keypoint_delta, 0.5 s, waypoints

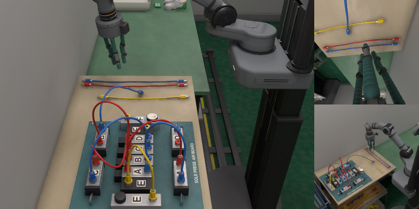R -147 725 1283, 13 99 9, -82 15 -55, 32. Base. Camera 853, 0 59 81, 100 -1 0

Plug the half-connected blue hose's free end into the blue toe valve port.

R564582403510446602552485582 B500500500
